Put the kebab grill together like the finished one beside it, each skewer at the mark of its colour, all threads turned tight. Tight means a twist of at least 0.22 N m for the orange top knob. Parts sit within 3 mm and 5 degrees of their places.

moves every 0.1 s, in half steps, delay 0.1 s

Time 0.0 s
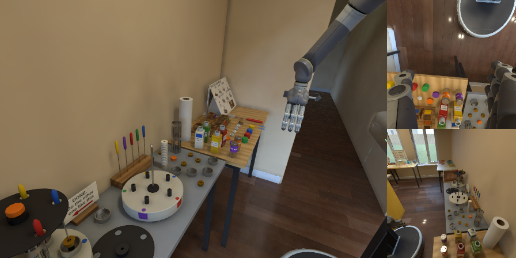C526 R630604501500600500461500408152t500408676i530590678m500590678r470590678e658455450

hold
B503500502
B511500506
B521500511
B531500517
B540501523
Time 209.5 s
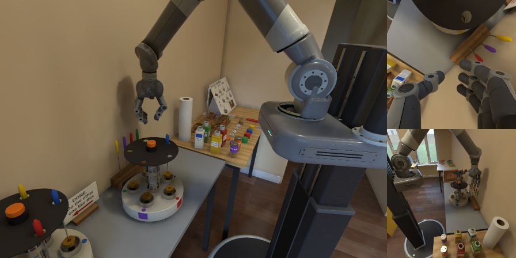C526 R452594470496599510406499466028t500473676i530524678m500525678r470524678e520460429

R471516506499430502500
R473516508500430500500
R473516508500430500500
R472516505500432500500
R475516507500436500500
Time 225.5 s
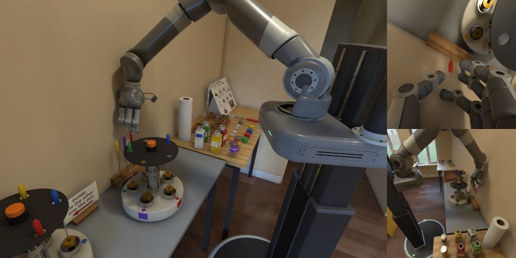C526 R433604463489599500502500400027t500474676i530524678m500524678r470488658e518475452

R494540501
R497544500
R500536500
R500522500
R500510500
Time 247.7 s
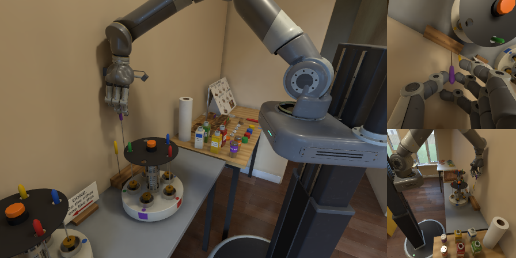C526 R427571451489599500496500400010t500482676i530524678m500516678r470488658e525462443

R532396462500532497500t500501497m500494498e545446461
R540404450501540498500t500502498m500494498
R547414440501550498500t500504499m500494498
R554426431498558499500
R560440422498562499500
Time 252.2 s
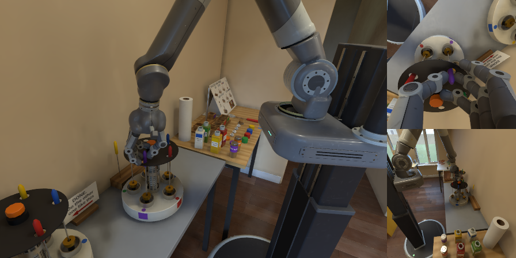C526 R460600402486599509406490467009t500482675i530524678m500514678r470488658e526452412

hold
hold
hold
Rt500486500m500507499
Rt500486499
Rt500488498m500507499
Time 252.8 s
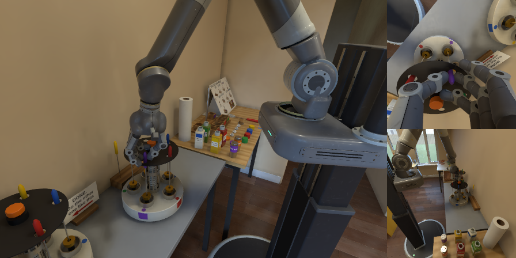C526 R460600402486599508406489467015t500478675i530524678m500516677r470488658e526452412

Rt500495500m500509500
Rt500501501m500505501
Rt500503502m500503501
hold
hold
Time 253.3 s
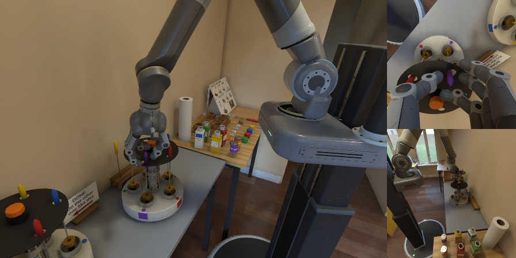C526 R460600402486599508406489467030t500472676i530524678m500525678r470488658e526452412

hold
Rt500501500
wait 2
R499478502500498500500m500499500r500528516
R494456505500494500500
R482446522501482498500r500526513
R466446537502468497500r500518508
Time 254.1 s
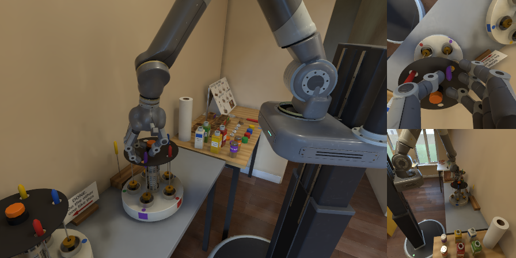C526 R459594403485599508408489463028t500473676i530524678m500524678r470510672e530449415

R447456553501456496500
R438468566501446496500
R432484575502438494500
R427498578503432495500
R422520579505428496500
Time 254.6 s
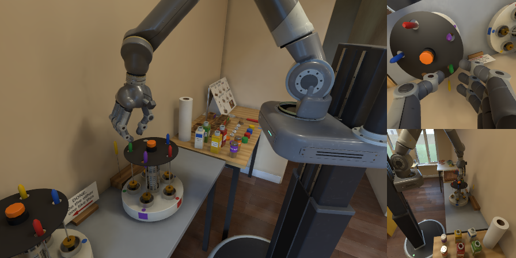C526 R444585420487599503436494423028t500473676i530524678m500524678r470523678e527456433

R422540579505430496500
R430554575504434498500
R437560568504440501500
R452554550504456501500
R471542526503474502500
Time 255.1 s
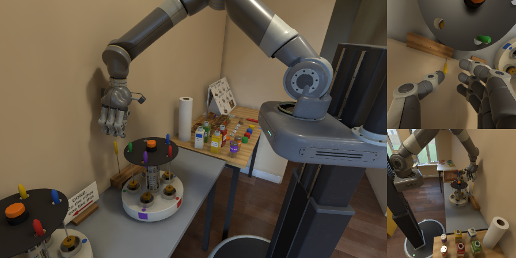C526 R424598440490600499493499400028t500473676i530524678m500524678r470524678e513477448

R487526511503486502500
hold
hold
hold
hold
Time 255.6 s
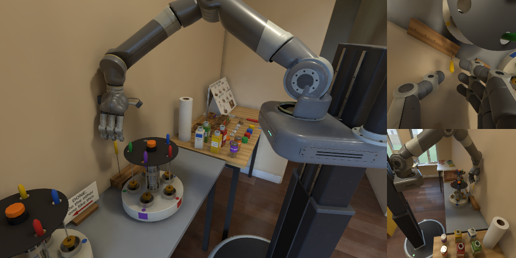C526 R422602443490599500502500400028t500473676i530524678m500524678r470524678e512480449

hold
R498498499
hold
hold
R498516499
R496534499e489524509
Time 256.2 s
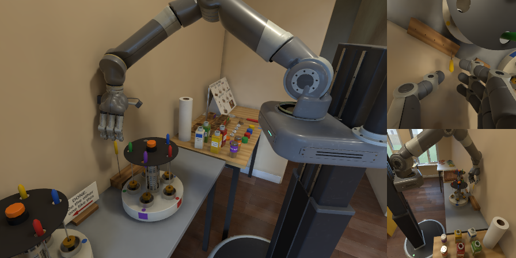C526 R421602443489599500502500400028t500473676i530524678m500524678r470524678e511481449

R496544499
R497544500
R500536500
R501522498
R500510500
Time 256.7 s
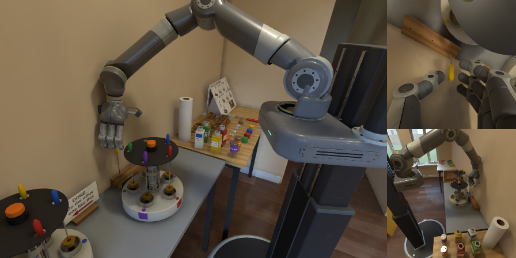C526 R421613442490599500502500400028t500473676i530524678m500524678r470524678e508487450

hold
R500500500
hold
Rt500510500m500491500
hold
Rm500492500
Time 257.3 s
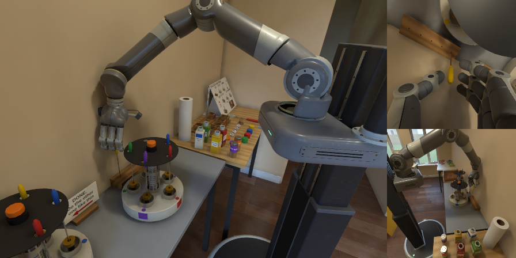C526 R421614442490599500502500400021t500477676i530524678m500521678r470524678e508488450

Rm500496500
Rt500504499
Rt500505499m500498500
Rt500506498m500497499
Rt500507498m500496499
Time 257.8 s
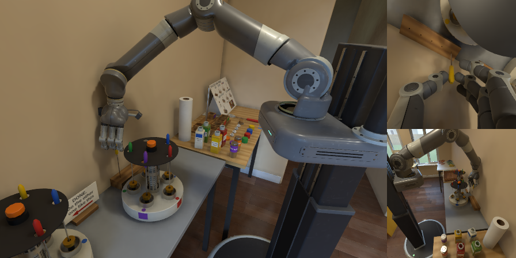C526 R421614442490599500502500400010t500483676i530524678m500516679r470524678e508488450

Rm500494498
Rm500493498
Rm500492497
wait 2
R500476500
R500452500
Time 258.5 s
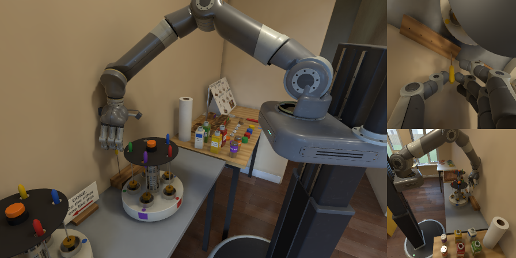C526 R421614442490599500502500400008t500484676i530524678m500515678r470524678e508487450

R502432501
R503422500500502500500
R503402500498506499500
R507386497498514499500
R517378497500534500500
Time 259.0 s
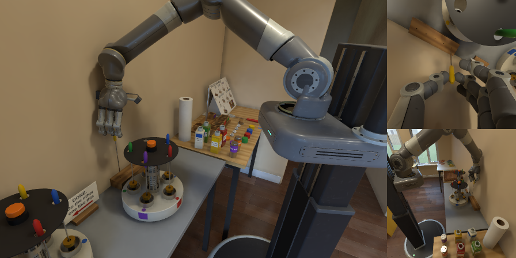C526 R421591442489599500498500400008t500484676i530524678m500515678r470524678e516473447

R525380493498552499500
R529392491500564497500
R532408493500570497500e538450461
R530424492500572497500e533458464
R529436494500572497500e525466464
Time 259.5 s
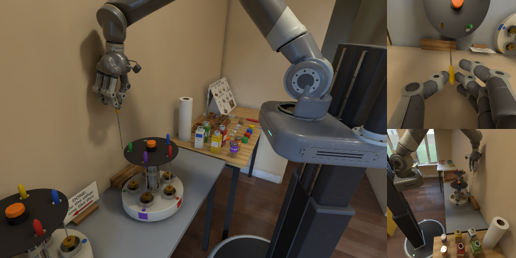C526 R428561441490599505446499416008t500484676i530524678m500516678r470524678e528456436

R527448492500572497500
R525458493500572497500
R521466495500572500500
R521474495500570500500
R521478495500570497500
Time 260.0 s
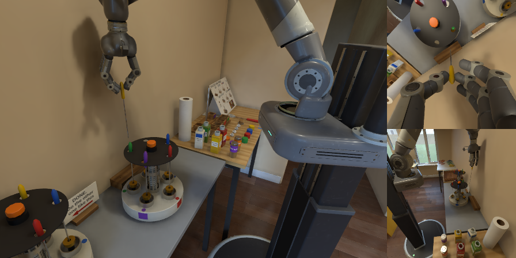C526 R435549439496599510404499471008t500484676i530524678m500516678r470524678e533450428

R518482496500570497500
R515486496500570500500
R517490497500572500500
R517494497500572497500
R514496498500570497500
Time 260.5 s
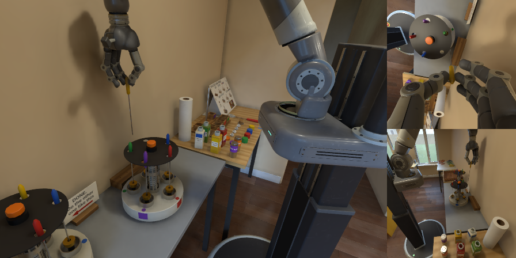C526 R441545438503600509408500539008t500484676i530524678m500516678r470524678e533449423

R513500495500570500500
R515500496500570500500
R517500497500570500500e502500501
R514500500500570500500
R514502500498570499500
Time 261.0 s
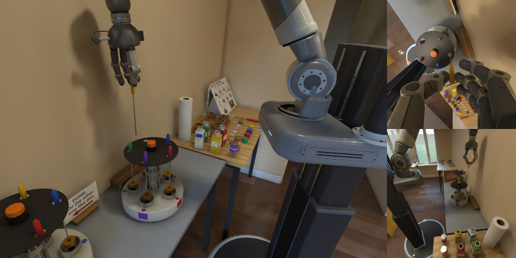C526 R445544436509600505454500589008t500484676i530524678m500516678r470524678e533448422

R514500498498570499500
R512500496500566500500
R512500496500558500500
R511502498500546500500
R508502499500538500500
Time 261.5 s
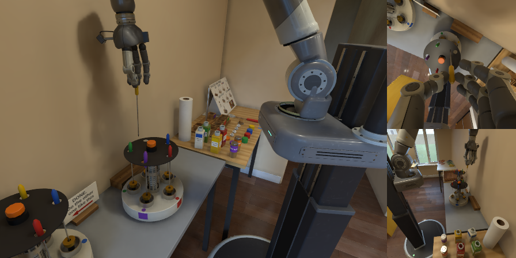C526 R449545436510599498514501599008t500484676i530524678m500516678r470524678e535447420

R506500499500532500500
R506500499500532500500
R508500499500532500500
R508500499500530500500
R507500500500528500500
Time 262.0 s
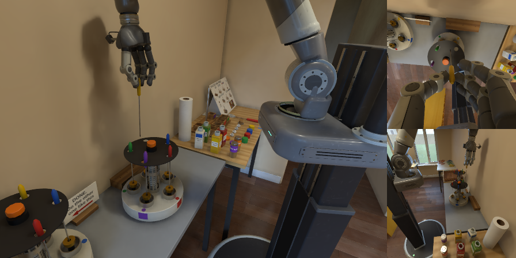C526 R451545435509599495545501589008t500484676i530524678m500516678r470524678e537446419

R504500501500524500500
R501500498500514500500
hold
hold
R502500501
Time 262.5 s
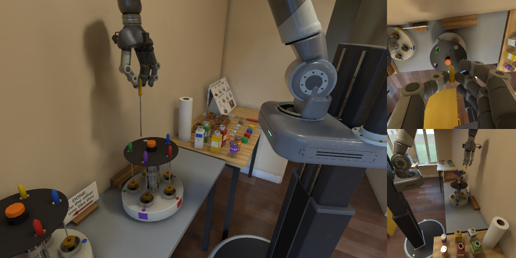C526 R451545435508599494558501582008t500484676i530524678m500516678r470524678e537445418

R500502503
R502510514501500496500
R504522522502500494500
R503530524503500495500
R502534518
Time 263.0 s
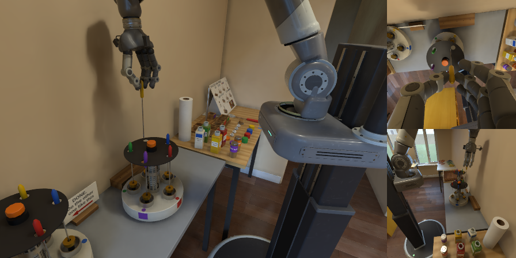C526 R452550439511599495558497582008t500484676i530524678m500516678r470524678e534447419

R501546508501500498500
R502562501
R500574500
R502580501
R503582500e474520516
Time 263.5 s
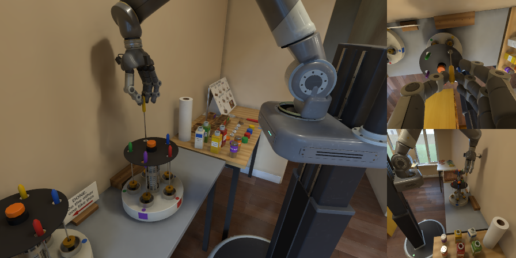C526 R452567441513599495558496582008t500484676i530524678m500516678r470524678e528452421

R501582498
R500576500
R500562500
R500542500
R503526500
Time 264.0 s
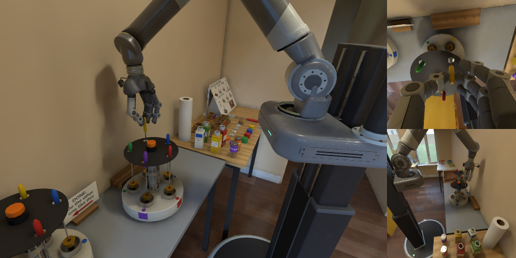C526 R452586440512599496557496582008t500484676i530524678m500516678r470524678e520458424

hold
R500502500
hold
hold
hold
hold
